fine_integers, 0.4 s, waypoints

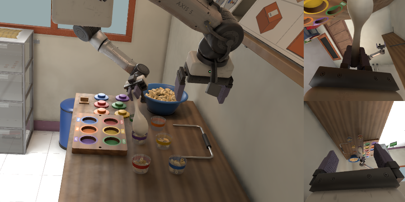R 255 -506 472, 2 31 -95, -100 7 0, 94. L 258 175 176, -32 -91 -25, 74 -41 54, 18. Base. Camera -79 -1245 775, 26 88 -39, 96 -23 13
25501,-50645,47225,-19738,21198,3171,9400,25776,17503,17633,18288,6123,-9085,1808,0,0,0

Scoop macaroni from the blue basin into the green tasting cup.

25504,-50659,47233,-19738,21198,3175,9400,27317,19238,16157,16505,6110,-10478,0,0,0,0
